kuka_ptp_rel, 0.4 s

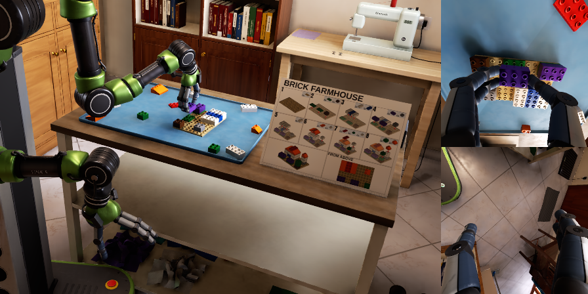R joints 1 -33 129 0 -105 1, 307 -226 2, 52 -2 -86, 86 -3 52, 126, tips 0 -75 146, 12 74 147, -12 74 147. L joints 40 -2 116 -16 -78 -156, 380 509 71, 0 -1 -100, 41 91 -1, 41, tips 0 29 144, 12 -30 146, -12 -30 146. Torso joints 604. Base. Camera 540 -1130 817, -2 87 -49, 100 6 7

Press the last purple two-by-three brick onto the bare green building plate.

L: PTP_REL {A1 -0.19, A2 -0.27, A3 -2.20, A4 -0.24, A5 1.22, A6 0.54}
L: GRIP(26.5)
